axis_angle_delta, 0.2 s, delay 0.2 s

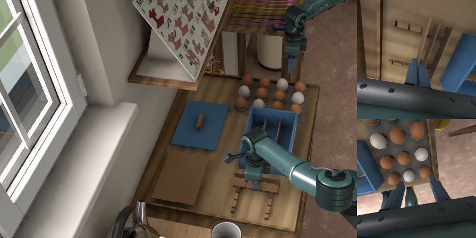R 384 -341 171, 0 0 -100, -18 -98 0, 53. L 516 130 87, 0 0 -100, -19 -98 0, 2. Base. Camera 513 1111 1428, 15 -68 -72, -99 -10 -11

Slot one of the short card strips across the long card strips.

right position: 0.0 0.0 0.0
left position: -0.9 -3.7 4.4; rotation: 0.08 0.09 0.99 0.9; gripper: 0.0
